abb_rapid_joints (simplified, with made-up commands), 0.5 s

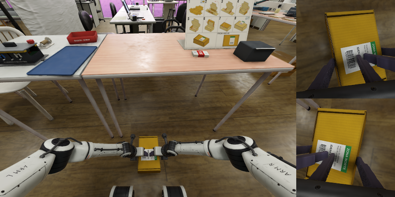R joints 46 14 -115 57 60 -21 -115, 395 -54 247, 15 31 -94, 7 -95 -30, 65. L joints 44 14 -113 57 52 -23 -107, 394 46 246, 17 -30 -94, -3 -95 30, 65. Torso joints 116. Base. Head 0 46. Camera 151 0 1086, 69 0 -72, 0 -100 0
T_ROB_R: MoveAbsJ [45.8,14.4,-115.1,56.8,59.9,-20.7,-115.4], v10, fine, tool0;
T_ROB_R: g_MoveTo 64.9;
T_ROB_L: MoveAbsJ [44.3,13.8,-112.9,57.4,51.9,-22.7,-107.3], v10, fine, tool0;
T_ROB_L: g_MoveTo 64.9;
Set_torso [116.5];
Set_base [0.0,0.0,0.0];
Set_head [0.0,46.0];

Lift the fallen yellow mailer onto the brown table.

T_ROB_R: MoveAbsJ [45.2,12.6,-115.3,55.0,62.6,-18.1,-117.7], v150, fine, tool0;
T_ROB_R: g_MoveTo 62.3;
T_ROB_L: MoveAbsJ [43.7,12.2,-113.2,55.7,53.5,-19.8,-108.7], v150, fine, tool0;
T_ROB_L: g_MoveTo 62.4;
Set_torso [170.6];
Set_head [-0.1,46.0];
